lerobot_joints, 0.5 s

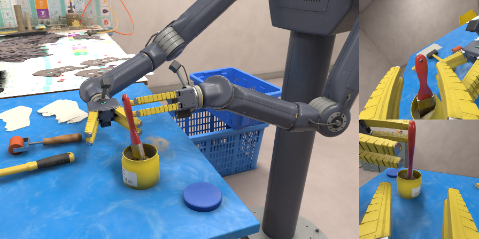R joints 45 19 -42 43 -74 76 -123, 734 -92 91, 21 96 -17, 98 -22 0, 110. L joints 16 -2 -30 95 -22 -31 17, 705 -33 186, 96 -28 -3, -27 -87 -42, 75. Camera 1077 643 523, -55 -71 -44, -79 61 0
{"right_j1.pos": 45.0, "right_j2.pos": 19.1, "right_j3.pos": -42.3, "right_j4.pos": 42.6, "right_j5.pos": -74.1, "right_j6.pos": 76.4, "right_j7.pos": -122.6, "right_grip.pos": 100, "left_j1.pos": 16.4, "left_j2.pos": -1.9, "left_j3.pos": -30.1, "left_j4.pos": 94.9, "left_j5.pos": -22.0, "left_j6.pos": -30.8, "left_j7.pos": 17.1, "left_grip.pos": 68}

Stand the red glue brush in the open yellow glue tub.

{"right_j1.pos": 45.0, "right_j2.pos": 19.1, "right_j3.pos": -42.3, "right_j4.pos": 42.6, "right_j5.pos": -74.1, "right_j6.pos": 76.4, "right_j7.pos": -122.7, "right_grip.pos": 100, "left_j1.pos": 10.6, "left_j2.pos": 1.8, "left_j3.pos": -32.3, "left_j4.pos": 108.0, "left_j5.pos": -18.3, "left_j6.pos": -38.4, "left_j7.pos": 16.8, "left_grip.pos": 68}
